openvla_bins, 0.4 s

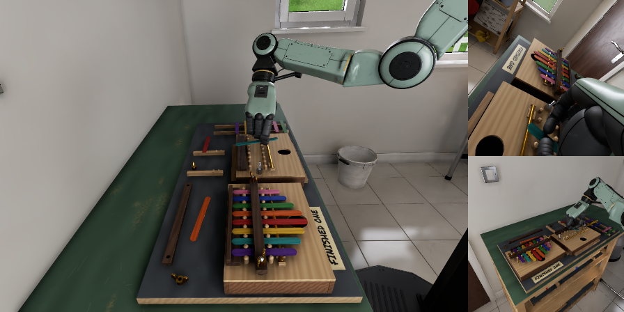R 89 -41 724, 2 86 51, -24 50 -84, 1, tips 22 41 128, 25 69 131, 8 53 78, -13 51 69. Camera 434, -3 -86 -50

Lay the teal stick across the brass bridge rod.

146 153 110 127 94 108 0 129 128 129 128 127 128 128 128 128 128 128 128
